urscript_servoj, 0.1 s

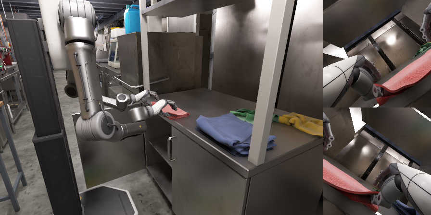R joints -4 22 -45 89 -100 -42 120, 521 -97 905, 81 7 -59, 59 4 81, 27, tips 15 29 134, 24 72 135, 7 72 136, -11 72 132. L joints -10 20 -32 91 -113 -29 129, 523 136 904, 80 -8 -59, -59 6 -81, 27, tips 15 -29 134, 25 -73 135, 7 -72 135, -11 -72 131. Torso joints 892. Base. Camera 15 -986 1280, 42 85 -32, 89 -45 -2
servoj([-0.0667, 0.3823, -0.7801, 1.5610, -1.7539, -0.7261, 2.0969]) # right
rq_move(188) # right
set_thumb([0.015, 0.029, 0.134]) # right
set_index([0.024, 0.072, 0.135]) # right
set_middle([0.007, 0.072, 0.136]) # right
set_ring([-0.011, 0.072, 0.132]) # right
servoj([-0.1679, 0.3564, -0.5563, 1.5938, -1.9741, -0.5112, 2.2541]) # left
rq_move(188) # left
set_thumb([0.015, -0.029, 0.134]) # left
set_index([0.025, -0.073, 0.135]) # left
set_middle([0.007, -0.072, 0.135]) # left
set_ring([-0.011, -0.072, 0.131]) # left
set_torso([0.892])
set_base([0.000, 0.000, 0.0000])

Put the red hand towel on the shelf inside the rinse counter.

servoj([-0.0994, 0.3911, -0.7877, 1.5997, -1.7585, -0.7346, 2.0803]) # right
set_thumb([0.015, 0.028, 0.134]) # right
set_index([0.025, 0.073, 0.135]) # right
set_middle([0.006, 0.072, 0.136]) # right
servoj([-0.2032, 0.3653, -0.5634, 1.6326, -1.9729, -0.5180, 2.2393]) # left
set_middle([0.007, -0.073, 0.135]) # left
set_ring([-0.011, -0.073, 0.131]) # left
